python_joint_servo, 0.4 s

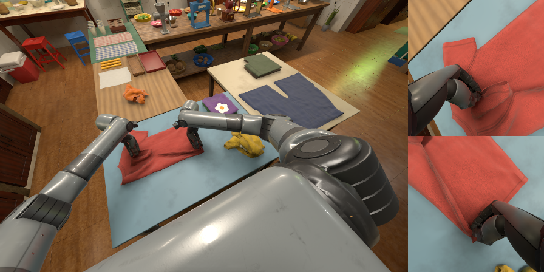R joints 34 41 -54 93 61 -91 46, 450 -163 36, -76 -4 -64, 64 4 -76, 0, tips 16 47 120, 24 56 124, 6 57 125, -13 51 121. L joints 45 27 -52 67 54 -83 39, 568 137 30, -64 0 -77, -77 1 64, 0, tips 16 -45 121, 24 -56 125, 6 -56 124, -13 -50 121. Torso joints 706. Base. Camera 113 -32 688, 49 -25 -83, -46 -89 0
right.servo_j([0.599, 0.717, -0.945, 1.624, 1.071, -1.594, 0.803])
right.gripper.move(0.000)
right.move_thumb(0.016, 0.047, 0.120)
right.move_index(0.024, 0.056, 0.124)
right.move_middle(0.006, 0.057, 0.125)
right.move_ring(-0.013, 0.051, 0.121)
left.servo_j([0.781, 0.473, -0.911, 1.177, 0.947, -1.452, 0.687])
left.gripper.move(0.000)
left.move_thumb(0.016, -0.045, 0.121)
left.move_index(0.024, -0.056, 0.125)
left.move_middle(0.006, -0.056, 0.124)
left.move_ring(-0.013, -0.050, 0.121)
torso.move(0.706)
base.move(0.000, 0.000, 0.000)

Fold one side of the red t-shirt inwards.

right.servo_j([0.606, 0.712, -0.944, 1.611, 1.074, -1.596, 0.797])
right.move_thumb(0.017, 0.040, 0.122)
right.move_index(0.024, 0.057, 0.124)
right.move_middle(0.006, 0.057, 0.124)
right.move_ring(-0.014, 0.059, 0.121)
left.servo_j([0.785, 0.472, -0.910, 1.172, 0.949, -1.453, 0.685])
left.move_thumb(0.017, -0.040, 0.122)
left.move_index(0.024, -0.056, 0.124)
left.move_middle(0.006, -0.057, 0.124)
left.move_ring(-0.014, -0.058, 0.121)
